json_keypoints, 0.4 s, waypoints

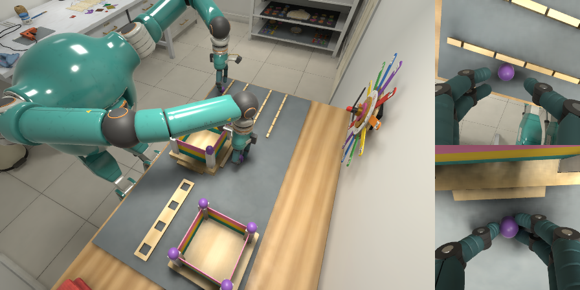R 601 105 29, 0 0 -100, -9 100 0, 17, tips 0 -18 146, 12 17 147, -12 16 147. L 357 392 56, 0 1 -100, 34 -94 -1, 40, tips 0 29 146, 12 -28 147, -12 -28 147. Camera 774 -295 651, -34 51 -79, 85 52 -3
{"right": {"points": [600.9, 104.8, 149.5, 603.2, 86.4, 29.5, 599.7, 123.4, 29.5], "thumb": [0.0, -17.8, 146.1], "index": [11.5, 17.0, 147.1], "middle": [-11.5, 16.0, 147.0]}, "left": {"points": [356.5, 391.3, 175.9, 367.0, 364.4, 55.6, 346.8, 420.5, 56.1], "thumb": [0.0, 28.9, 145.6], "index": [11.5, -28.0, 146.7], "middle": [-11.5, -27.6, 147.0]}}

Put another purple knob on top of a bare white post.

{"right": {"points": [601.0, 104.8, 160.1, 602.5, 94.8, 40.1, 600.6, 115.2, 40.2], "thumb": [0.0, -10.3, 143.1], "index": [11.5, 12.0, 145.1], "middle": [-11.5, 12.1, 145.0]}, "left": {"points": [356.6, 391.2, 175.8, 367.1, 364.4, 55.6, 347.0, 420.4, 56.0], "thumb": [0.0, 29.0, 145.6], "index": [11.5, -28.6, 146.6], "middle": [-11.5, -27.7, 147.0]}}
